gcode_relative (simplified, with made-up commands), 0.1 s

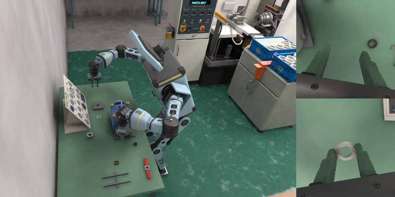R 550 -345 102, 0 -1 -100, 100 -1 0, 33. L 437 352 168, 0 0 -100, 33 94 0, 51. Base. Camera 651 1382 1357, -26 -73 -63, -96 28 8

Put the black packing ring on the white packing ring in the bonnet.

T1 G91 G1 X-7.6 Y20.8 Z10.0 A0.0 B0.0 C0.0 S0.3
T2 G91 G1 X9.0 Y13.2 Z-16.2 A-0.1 B0.1 C0.5 S51.4
